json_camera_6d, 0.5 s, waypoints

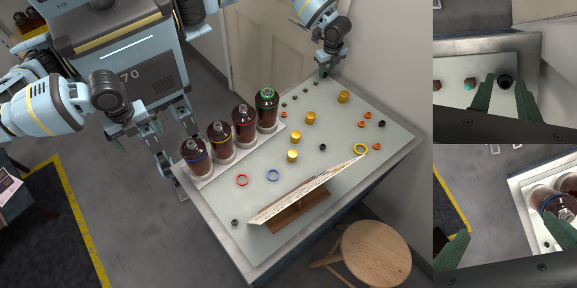R -220 -15 776, 14 50 85, 88 -46 13, 110. L 463 -303 1131, 14 51 85, 94 -33 4, 32. Base. Camera 910, -14 -51 -85
{"right": {"position": [-0.220, -0.015, 0.776], "rotation": [-0.454, -0.732, 0.508, 0.880, -0.458, 0.127], "gripper": 0.110}, "left": {"position": [0.463, -0.303, 1.131], "rotation": [-0.296, -0.795, 0.530, 0.945, -0.326, 0.039], "gripper": 0.032}, "base": [0.000, 0.000, 0.000]}

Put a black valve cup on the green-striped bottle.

{"right": {"position": [-0.219, -0.015, 0.776], "rotation": [-0.454, -0.732, 0.508, 0.880, -0.457, 0.126], "gripper": 0.110}, "left": {"position": [0.463, -0.303, 1.131], "rotation": [-0.296, -0.795, 0.529, 0.945, -0.326, 0.039], "gripper": 0.000}, "base": [0.000, 0.000, 0.000]}
